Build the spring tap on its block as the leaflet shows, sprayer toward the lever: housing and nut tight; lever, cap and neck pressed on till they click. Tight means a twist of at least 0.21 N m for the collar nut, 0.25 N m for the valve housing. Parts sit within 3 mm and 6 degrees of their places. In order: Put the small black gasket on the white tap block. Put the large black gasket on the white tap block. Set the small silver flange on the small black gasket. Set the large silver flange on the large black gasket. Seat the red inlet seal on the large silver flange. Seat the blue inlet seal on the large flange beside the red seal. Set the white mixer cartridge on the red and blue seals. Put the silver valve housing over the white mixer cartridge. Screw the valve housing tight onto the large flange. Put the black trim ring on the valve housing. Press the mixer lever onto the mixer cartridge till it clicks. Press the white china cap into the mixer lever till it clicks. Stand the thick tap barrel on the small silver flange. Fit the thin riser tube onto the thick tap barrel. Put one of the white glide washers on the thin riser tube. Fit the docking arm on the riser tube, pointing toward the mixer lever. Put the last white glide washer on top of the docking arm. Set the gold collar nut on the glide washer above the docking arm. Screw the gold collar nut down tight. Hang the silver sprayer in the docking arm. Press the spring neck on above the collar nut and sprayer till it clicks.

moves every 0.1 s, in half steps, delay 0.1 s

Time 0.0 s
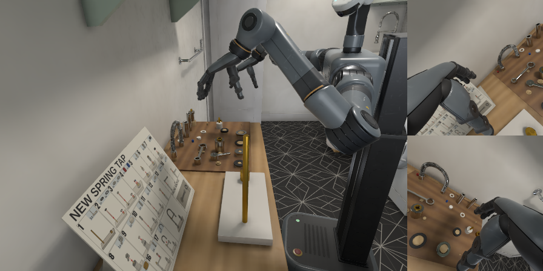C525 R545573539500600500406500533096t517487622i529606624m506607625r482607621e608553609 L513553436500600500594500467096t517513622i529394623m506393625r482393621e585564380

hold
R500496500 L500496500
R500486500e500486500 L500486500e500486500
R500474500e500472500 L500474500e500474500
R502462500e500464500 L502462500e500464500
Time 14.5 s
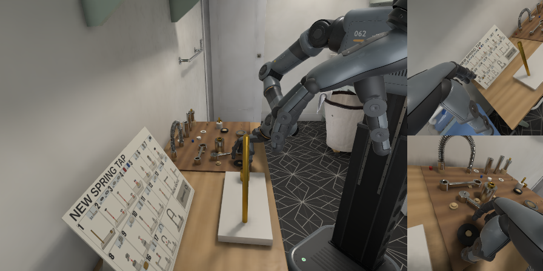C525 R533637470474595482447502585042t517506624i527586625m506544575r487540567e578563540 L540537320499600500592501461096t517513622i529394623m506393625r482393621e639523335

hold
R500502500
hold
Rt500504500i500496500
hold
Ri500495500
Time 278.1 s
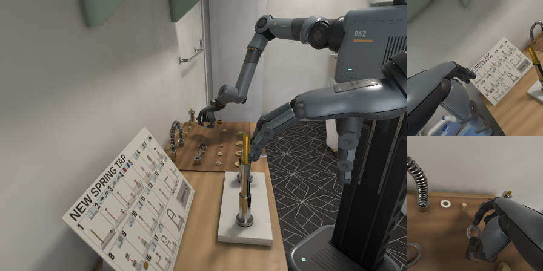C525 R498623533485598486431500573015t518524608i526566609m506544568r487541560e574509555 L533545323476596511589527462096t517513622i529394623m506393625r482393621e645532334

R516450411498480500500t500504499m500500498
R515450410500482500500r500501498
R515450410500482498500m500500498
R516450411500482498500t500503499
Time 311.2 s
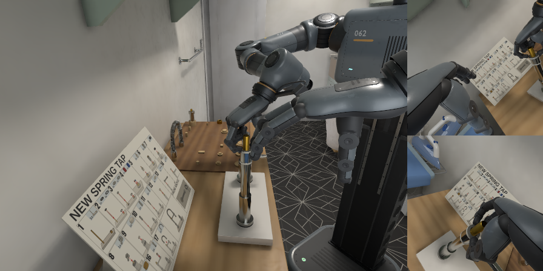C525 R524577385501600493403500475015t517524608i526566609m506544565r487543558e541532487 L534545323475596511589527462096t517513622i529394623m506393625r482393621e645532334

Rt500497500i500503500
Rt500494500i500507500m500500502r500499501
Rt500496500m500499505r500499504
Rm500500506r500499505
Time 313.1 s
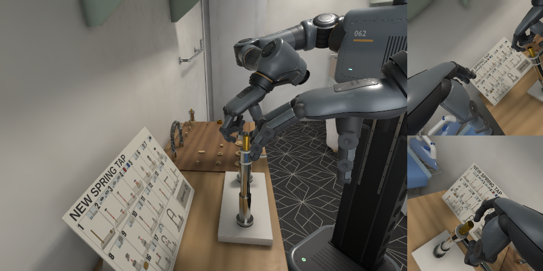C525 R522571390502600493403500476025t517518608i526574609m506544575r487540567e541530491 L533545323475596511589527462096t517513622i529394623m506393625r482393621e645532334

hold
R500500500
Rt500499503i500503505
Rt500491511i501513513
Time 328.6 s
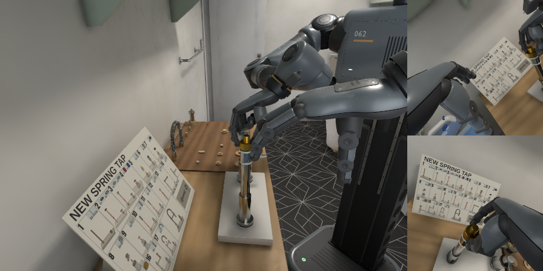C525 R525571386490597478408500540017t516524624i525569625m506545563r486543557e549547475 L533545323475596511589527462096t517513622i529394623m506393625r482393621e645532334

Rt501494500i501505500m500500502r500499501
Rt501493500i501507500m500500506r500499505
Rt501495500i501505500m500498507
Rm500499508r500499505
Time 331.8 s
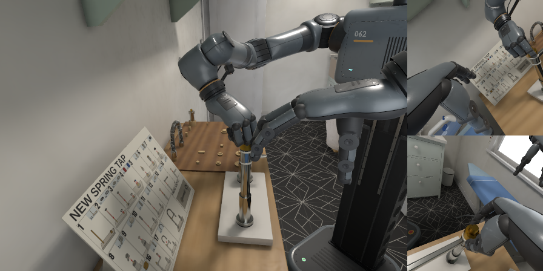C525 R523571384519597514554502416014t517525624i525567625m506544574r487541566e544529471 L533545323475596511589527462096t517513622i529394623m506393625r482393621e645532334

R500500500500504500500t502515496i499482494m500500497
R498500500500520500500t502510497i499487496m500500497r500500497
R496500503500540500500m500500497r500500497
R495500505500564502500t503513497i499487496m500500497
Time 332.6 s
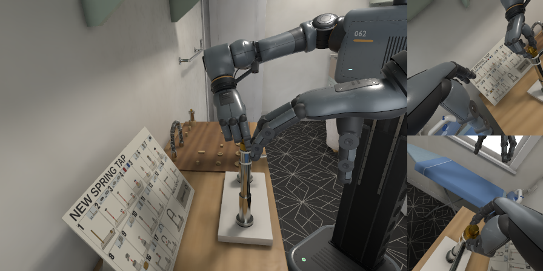C525 R523571385523597496475502403013t516526623i525566625m506544567r487541559e542533497 L534545323475596511589527462096t517513622i529394623m506393625r482393621e645532334

R502500508500592500500t504525492i498474489m500500497r500501498
R503500507500592500500i498474490m500501498r500501498
R503500507498592500500
R505500505498592500500m500501499r500501499
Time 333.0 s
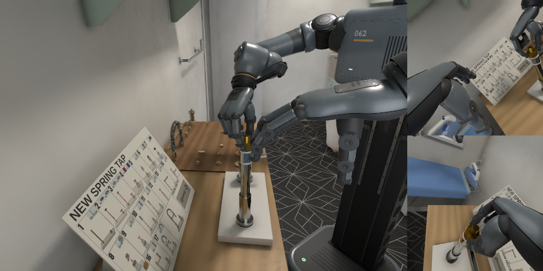C525 R523571385514597482418501442013t515526623i525566625m506545564r487542557e543538500 L533545323476596511589527462096t517513622i529394623m506393625r482393621e645532334

R507500505500592500500
R507500503500592500500
R506500501500588500500e511516418
R506500501500572502500
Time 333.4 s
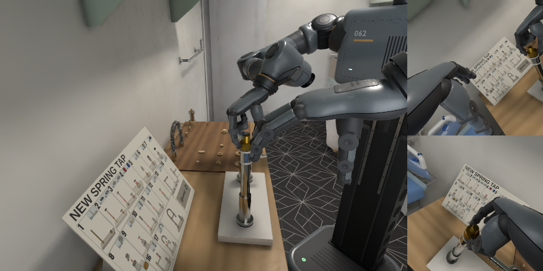C525 R524571385499597476400501508013t515526623i525566625m506545563r486543556e545543485 L533545323476596511589527462096t517513622i529394623m506393625r482393621e645532334

R506500501502552502500t505519495i499480493
R504500501502528500500t502506499i500493498
Rt500499500i500501500
Rt500499500i500501500
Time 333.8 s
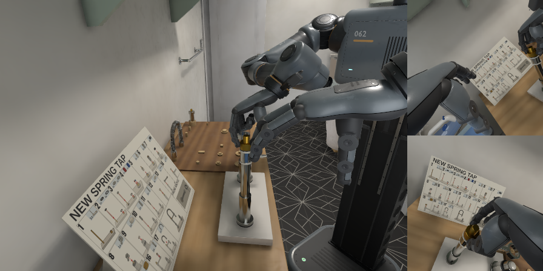C525 R525571385492597478405500532015t515525623i525567625m506545563r486543556e547544478 L533545323476596511589527462096t517513622i529394623m506393625r482393621e645532334

R500500502t500498500i500501500
Rt500498500i500501500
Rt500494500i500505500m500500502r500499502
Rt501493500i501508499m500499506r500499505
Rt502495500i501506499m500500506r500497506
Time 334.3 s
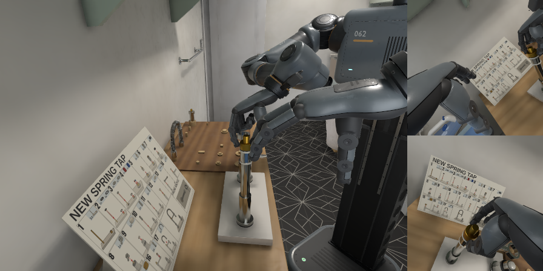C525 R525571386492597478405499532021t515521623i526571625m506545564r487542557e547544478 L533545323476596511589527462096t517513622i529394623m506393625r482393621e645532334

Ri500503500m500500506r500498507
R500500500500496500500m500500506r500499505
R498500500500480500500i500499500r500500504
R496500501500460500500i500499500m500499504
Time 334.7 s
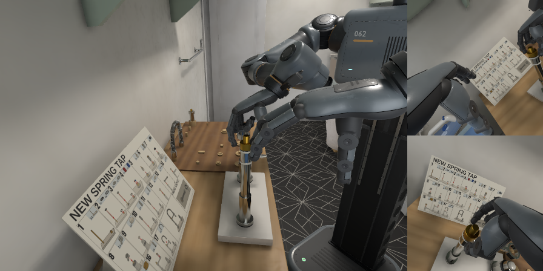C525 R525571385493597478404500529027t517517623i526576625m506544572r487540565e547544480 L533545323475596511589527462096t517513622i529394623m506393625r482393621e645532334

R496498501500436500500e485486568
R494498501498418498500m500500501
R492500502500410498500e489478582
R494498499500406500500e491472569
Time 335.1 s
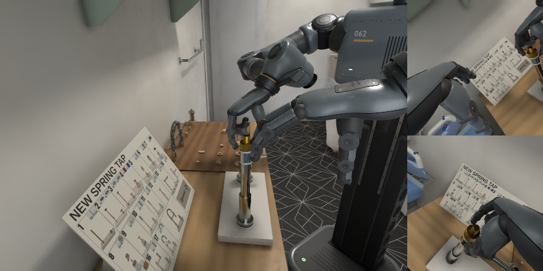C525 R524572385506597478403501477026t517517623i526575625m506544575r487540566e544540495 L533545323475596511589527462096t517513622i529394623m506393625r482393621e645532334

R495498497498408500500
R495498495498408498500
R495498493500408498500
R495498493500410498500
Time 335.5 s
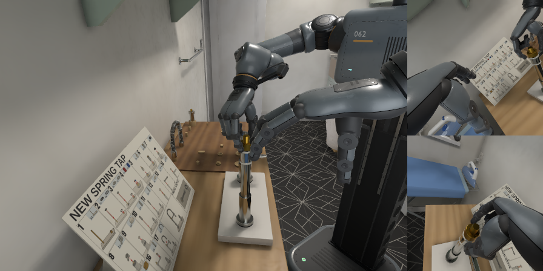C525 R523572385519597488441502419026t517517623i526575625m506544575r487540566e542534501 L533545323475596511589527462096t517513622i529394623m506393625r482393621e645532334

R495496493498408498500
R497496493498406500500
R500496492500408500500
R504498491500412498500
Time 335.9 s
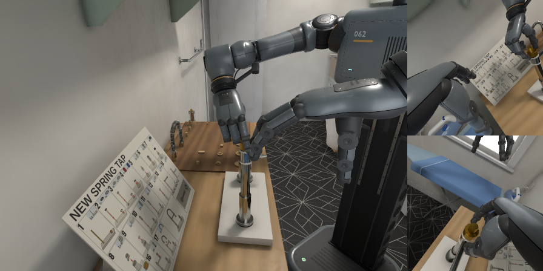C525 R522572385523597504507502400026t517517623i526575625m506544575r487540566e541531487 L533545323476596511589527462096t517513622i529394623m506393625r482393621e645532334

R505498493500428498500
R503498495500448500500t500502501i500497500
R504498499500472500500t500504501i499495500
Rt500504500
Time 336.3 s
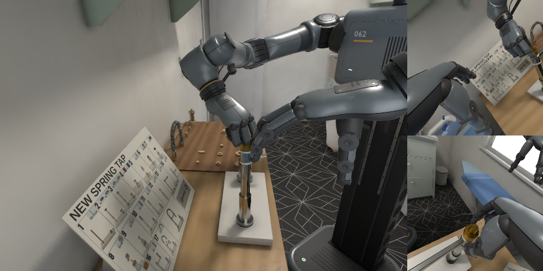C525 R523571383520597514553501415025t517518624i526574625m506544575r487540566e544528472 L533545322476596511589527462096t517513622i529394623m506393625r482393621e645532334

R498500502500498502500t500505500i499495500
Rt500505500i499495500
Ri500495500
Rt500504500i500499500
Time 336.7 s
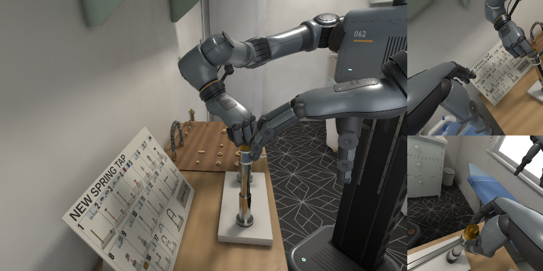C525 R523571384519597514555502416017t517524624i526569625m506544575r487540566e544528471 L533545323475596511589527462096t517513622i529394623m506393625r482393621e645532334

R500500500t500504499i499495499
Rt501515496i499486495m500500498r500500498
Rt502523493i498476492m500500497r500500497
R500500500500504500500t503526492i498474490
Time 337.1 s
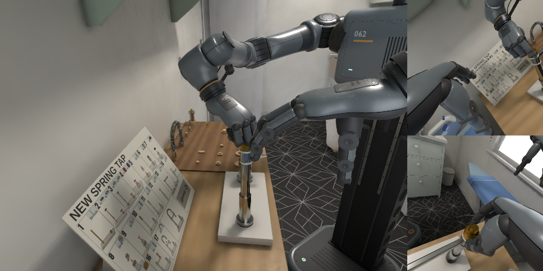C525 R523571384519597515555502416014t516525623i525567625m506544574r487540566e544528471 L533545323475596511589527462096t517513622i529394623m506393625r482393621e645532334

R498498502500520500500i498474490m500500497r500500497
R496500503500540500500t504525492m500500497r500500497
R495500505500564500500m500500497e488514584
R495500507500584500500t506525492m500500497r500500497
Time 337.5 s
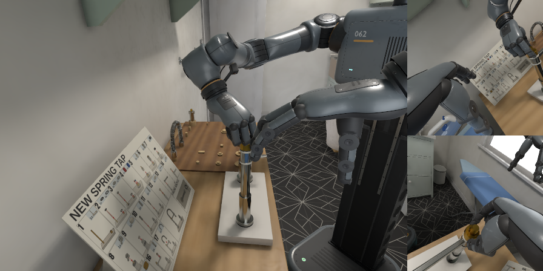C525 R523571384521597511535503406013t514526623i525566625m506544570r487540562e542531483 L534545323475596511589527462096t517513622i529394623m506393625r482393621e645532334

R496500509498592500500
R498500509498592500500t507525492m500500497r500501497
R500500508498592500500
R502500508498592498500m500500497r500501498
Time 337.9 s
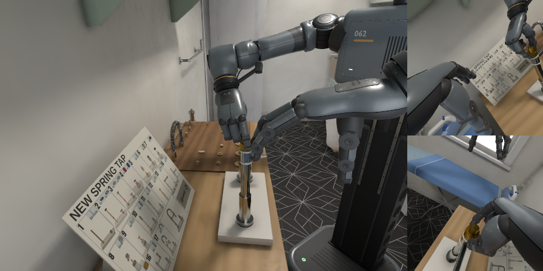C525 R523572385522597495468502405012t514527623i525566625m506544567r487541559e541532500 L534545323475596511589527462096t517513622i529394623m506393625r482393621e645532334

R503500507498594500500
R505500505498592500500
R505500505498592500500t507525492m500501498r500501499
R507500505500592500500e504520444
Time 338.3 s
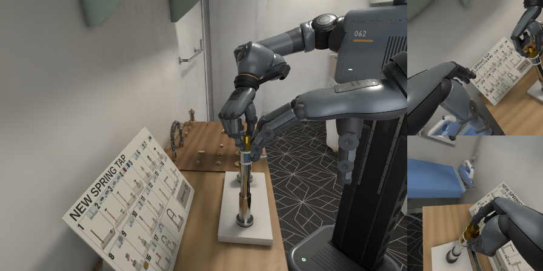C525 R524571385513597480414501449012t514527623i525566625m506544565r487541557e543537498 L533545323476596511589527462096t517513622i529394623m506393625r482393621e645532334

R507500503500592500500
R506500501500588500500
R506498501500574500500
R506498501502554502500
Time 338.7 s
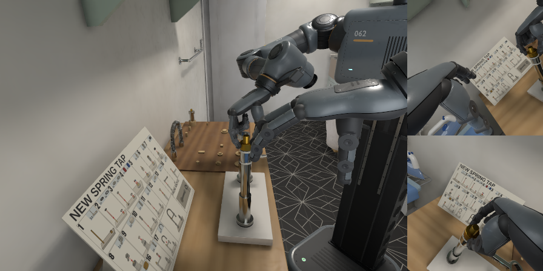C525 R524571386497597476401500514013t515527623i525566625m506545563r487542556e545541483 L533545323476596511589527462096t517513622i529394623m506393625r482393621e645532334

R504498501502528502500
Rt508525492i498474490r500501500
R500498502500500500500
Re496492501
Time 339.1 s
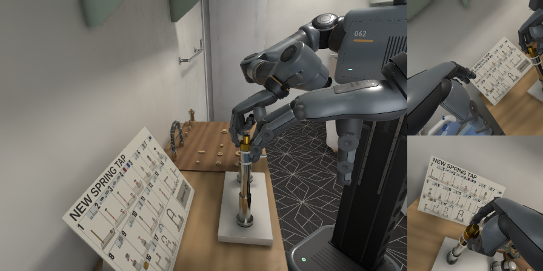C525 R525571386492597478405499532013t515526623i525566625m506545563r486543556e546542478 L533545323476596511589527462096t517513622i529394623m506393625r482393621e645532334

hold
hold
hold
hold
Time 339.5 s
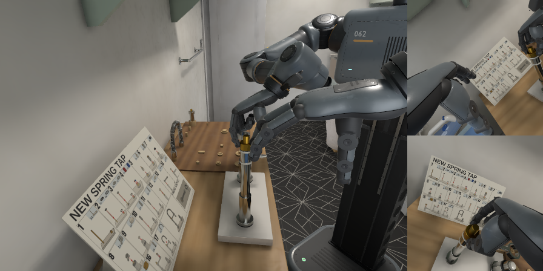C525 R525571386492597478405499532013t516526623i525566625m506545563r486543556e546541478 L533545323476596511589527462096t517513622i529394623m506393625r482393621e645532334

hold
R500498502
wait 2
Rt504513497i499486496
Rt500501500i500499500
Rt500499500i500501500
Rt500499500i500501500
Rt500498500i500502500
Rt500498500i500502500
Rt501492500i501508500m500499504r500498504
Rt501494500i500506500m500498507r500497506
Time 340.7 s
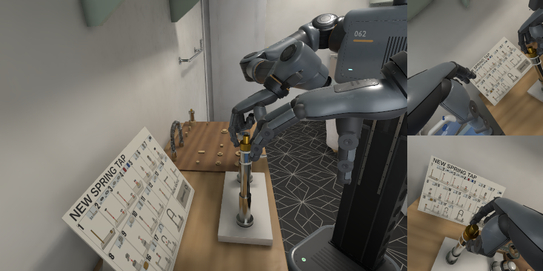C525 R525571386492597478405499532020t515522624i526571625m506545564r486543557e546541479 L533545323476596511589527462096t517513622i529394623m506393625r482393621e645532334

Rm500498508r500497507
Rt501499500m500500507r500499506
Rm500501505r500500504
hold
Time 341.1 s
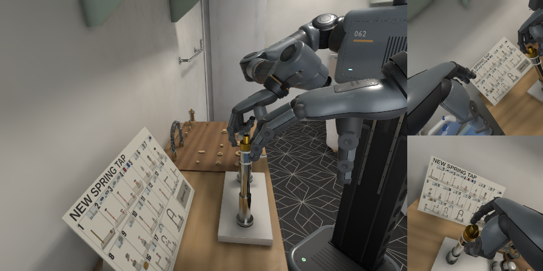C525 R525571386492597478405499532026t517517624i526575626m506543573r487540565e546541479 L533545323476596511589527462096t517513622i529394623m506393625r482393621e645532334

R500500500500490500500m500500502r500500502
R498500500500472500500m500500501r500500501
R496500501500448500500
R494498501500424500500
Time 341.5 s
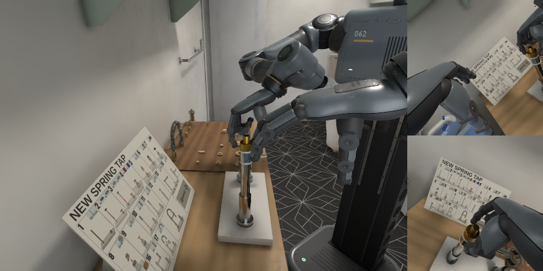C525 R524571385497597477401499510026t517517624i526576626m506544575r487540567e544540485 L533545323475596511589527462096t517513622i529394623m506393625r482393621e645532334

R492498502500412498500e487474582
R492498502500408498500
R493498497498406500500
R495500495498408500500
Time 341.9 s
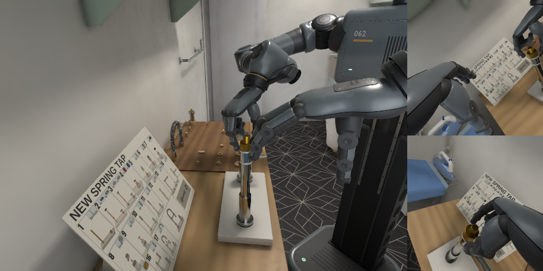C525 R523571386513598482417501445026t517517624i526576626m506544575r487540567e542535500 L533545323475596511589527462096t517513622i529394623m506393625r482393621e645532334

R495498495500408498500
R495496495500408498500
R495498493498408498500
R497498493500408498500
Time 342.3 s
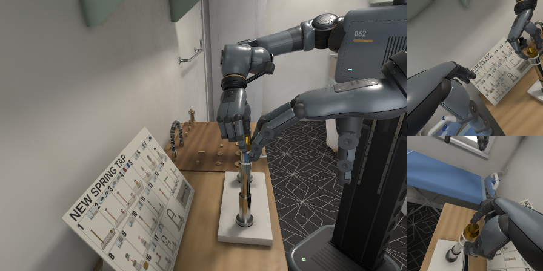C525 R523572385522597496472502404026t517517624i526576626m506544575r487540567e541530498 L533545323475596511589527462096t517513622i529394623m506393625r482393621e645532334

R500496490500408498500
R502496489500408498500
R504498491500418500500
R505498495500436500500
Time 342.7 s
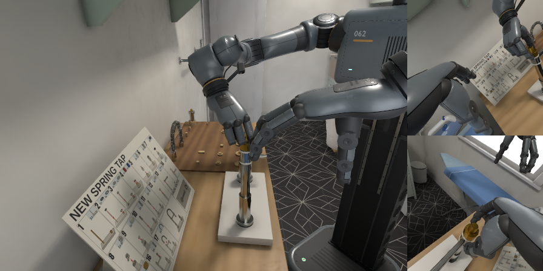C525 R523571384521597511538502408026t517517624i526576626m506544575r487540567e542529479 L533545323476596511589527462096t517513622i529394623m506393625r482393621e645532334

R504498499500460500500t500505500i499493499
R502498500500484500500
Rt500505500i499493500
R500500502t500504500i500495500
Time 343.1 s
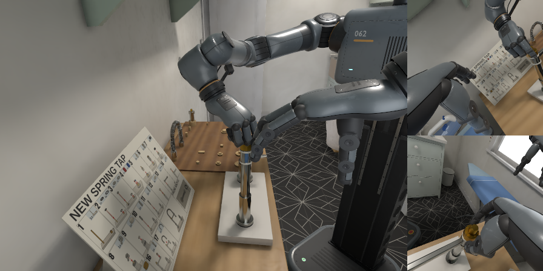C525 R523571384519597514554502416019t517522624i526569625m506544575r487540567e544527471 L534545323475596511589527462096t517513622i529394623m506393625r482393621e645532334

Rt500504500i500498500
Rt500504500i500501500
Rt500505500
Rt500508498i499489497m500500499r500500499
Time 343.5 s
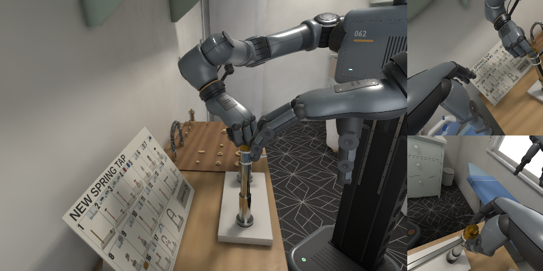C525 R523571384519597515554502416016t517525624i526570625m506544575r487540567e544527472 L533545323475596511589527462096t517513622i529394623m506393625r482393621e645532334

Rt501517495i498479493m500500497r500500497
Rt502520493i498475491
R500500500500510500500t503520494m500500497r500500497
R496500503500528500500m500500497r500500497
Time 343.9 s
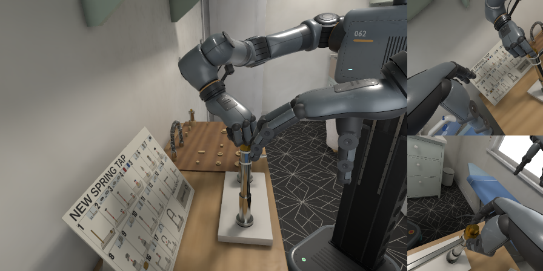C525 R523571384520597514552502414013t515526623i525566624m506544572r487540564e543528473 L534545323475596511589527462096t517513622i529394623m506393625r482393621e645532334

R495500505500552500500t504521494m500500497r500500497
R495500507500576500500t505524492i498476491m500500497r500500497e487508600
R496500509498590500500t505525492i498475490m500500497r500500497
R498500509498594500500m500500497
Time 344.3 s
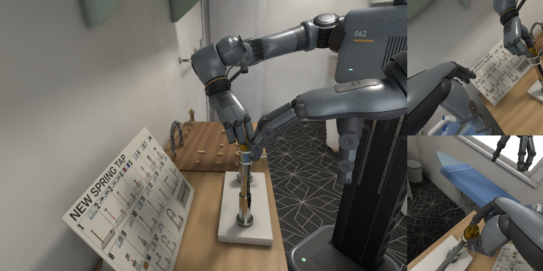C525 R523572384523597503502503400013t515527623i525566625m506544568r487540560e541529491 L534545323475596511589527462096t517513622i529394623m506393625r482393621e645532334

R500500508498592500500m500500497r500501498
R500500508498590500500
R502500508498588500500m500501497r500501498
R503500507500590500500
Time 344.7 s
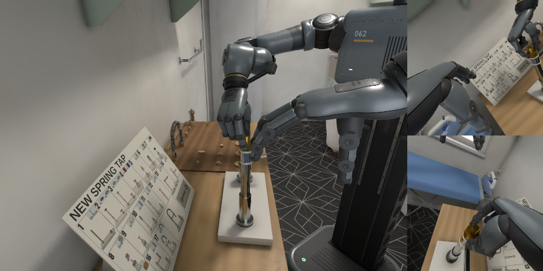C525 R523571385519597487438501422013t515527623i525566625m506544565r487541558e541530502 L534545323475596511589527462096t517513622i529394623m506393625r482393621e645532334

R505500505500592500500
R507500505498592500500t506524492r500502499
R507500505498592500500
R507500503500592500500
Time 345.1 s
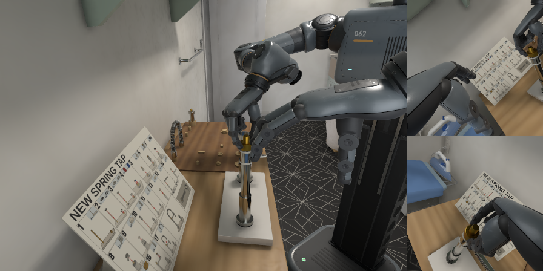C525 R524571386505597477402501481013t515527623i525566625m506545563r486543556e542536494 L533545323476596511589527462096t517513622i529394623m506393625r482393621e645532334

R506500501500582500500e509512419
R506500501502566502500
R504500501502542502500t504514497i499485496
R502498502500520500500t501501500i500499500
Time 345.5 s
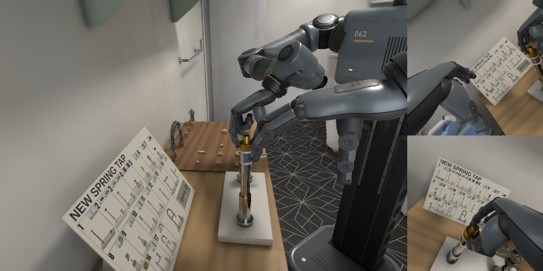C525 R525571386492597478405499530013t515526623i525567625m506545563r486543556e544539479 L533545323476596511589527462096t517513622i529394623m506393625r482393621e645532334

R500498502500504500500t500499500i500501500
R500500502t500498500i500501500
Rt500498500i500502500
Rt500498500i500502500
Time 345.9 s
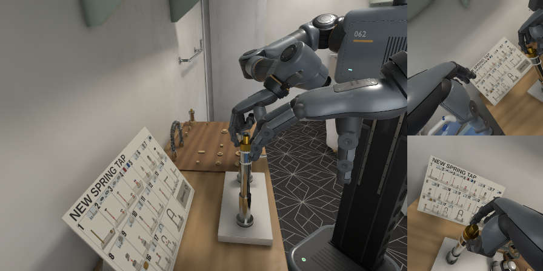C525 R525571386492597478405499532018t515523623i526569625m506545563r486543556e545539479 L533545323475596511589527462096t517513622i529394623m506393625r482393621e645532334

Rt501493500i501507500m500499504r500499503
Rt501494500m500498507r500497506
Ri500504500m500499508r500498507
Rm500500506r500498507
R498500500500492500500m500501505
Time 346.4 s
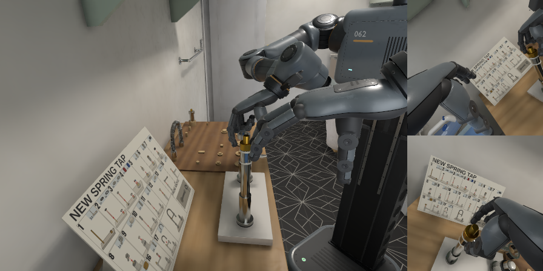C525 R525571386492597478405499532026t516518623i526575625m506543570r487541562e545539479 L533545323476596511589527462096t517513622i529394623m506393625r482393621e645532334

R498500500500472500500t501500500r500500503
R496500503500450500500
R494498501500428498500m500500501r500500501e488482574
R494498501500412498500
